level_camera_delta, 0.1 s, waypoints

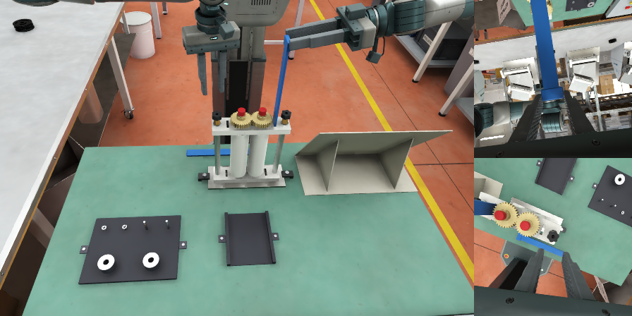R -48 479 688, 0 100 0, -95 0 -32, 36. L 142 329 678, -98 21 -7, 7 -1 -100, 41. Base. Camera 1602, 3 74 67, 100 -4 0

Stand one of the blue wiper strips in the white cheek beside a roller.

R500500500500498500500 L500506499501500501490 B500500500
